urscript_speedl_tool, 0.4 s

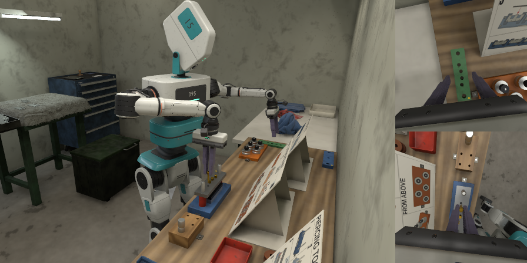R 55 524 1024, 0 100 0, -90 0 43, 11. L 515 600 1719, 18 98 -10, -47 0 -88, 68. Base. Camera 687, 1 33 94, 100 -2 0

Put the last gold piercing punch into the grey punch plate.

speedl(in_tool([0.001, -0.001, 0.040, 0.00, 0.00, 0.00]), a=5) # right
rq_move(254) # right
speedl(in_tool([-0.012, -0.005, 0.052, 0.00, 0.00, 0.00]), a=5) # left
rq_move(120) # left
set_base([0.000, 0.000, 0.000])
